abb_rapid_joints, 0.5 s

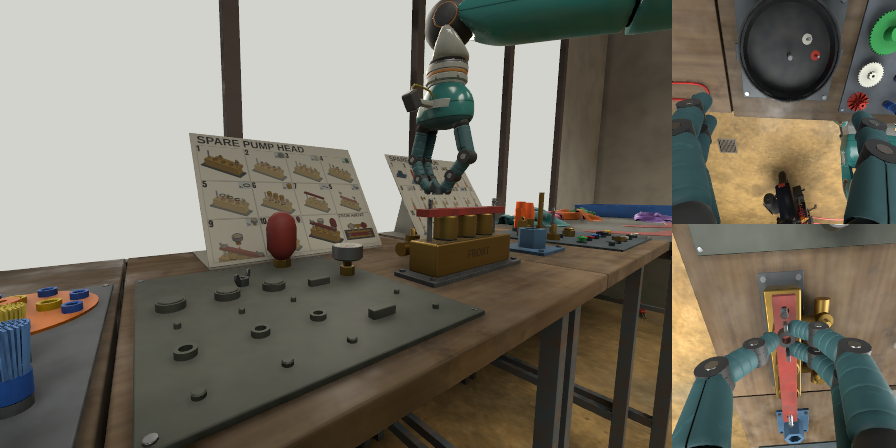R joints 98 110 -54 104 108 -96 23, 453 -452 146, 4 0 -100, 100 0 4, 7, tips 0 -13 145, 12 12 147, -12 12 147. L joints 64 130 -29 101 -56 90 -81, 400 484 192, 0 0 -100, 0 -100 0, 126, tips 0 75 145, 12 -74 147, -12 -74 147. Torso joints 310. Base. Head -34 6. Camera 162 -52 129, 82 -56 -10, -57 -82 0
T_ROB_R: MoveAbsJ [98.3,110.5,-53.6,103.5,107.5,-95.6,22.8], vmax, fine, tool0;
T_ROB_R: g_MoveTo 7.5;
T_ROB_R: Set_thumb [0.0,-13.0,145.1];
T_ROB_R: Set_index [11.5,11.6,146.7];
T_ROB_R: Set_middle [-11.5,11.6,146.6];
T_ROB_L: MoveAbsJ [64.1,129.6,-28.5,101.2,-56.1,90.2,-80.5], vmax, fine, tool0;
T_ROB_L: g_MoveTo 126.1;
T_ROB_L: Set_thumb [0.0,75.1,145.5];
T_ROB_L: Set_index [11.5,-74.1,146.5];
T_ROB_L: Set_middle [-11.5,-74.1,146.5];
Set_torso [309.6];
Set_base [0.0,0.0,0.0];
Set_head [-34.5,5.8];

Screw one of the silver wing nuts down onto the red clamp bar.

T_ROB_R: MoveAbsJ [98.5,109.7,-53.0,105.0,107.5,-95.8,25.1], vmax, fine, tool0;
T_ROB_R: g_MoveTo 0.0;
T_ROB_R: Set_thumb [0.0,-6.7,142.6];
T_ROB_R: Set_index [11.5,7.4,145.4];
T_ROB_R: Set_middle [-11.5,8.1,145.2];
Set_base [0.0,-0.1,0.0];
